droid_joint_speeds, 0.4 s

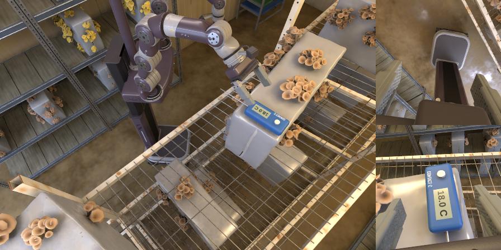R joints 24 14 -9 76 -13 47 -164, 526 -435 1662, 64 -47 -61, -58 -81 0, 90. L joints 0 11 1 115 0 54 0, 395 188 1364, 0 0 -100, 0 -100 0, 94. Torso joints 992. Camera 354 -888 2235, -7 48 -87, 100 9 -3

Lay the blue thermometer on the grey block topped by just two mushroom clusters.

done
